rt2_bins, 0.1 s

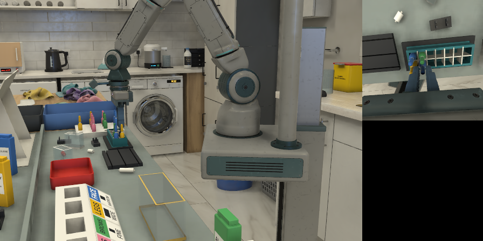R 468 -23 85, 0 0 -100, 40 -92 0, 12. Base. Camera 110 1258 381, 11 -97 -21, -99 -11 -1

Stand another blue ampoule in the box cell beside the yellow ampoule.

0 128 128 128 128 128 128 203 128 128 128
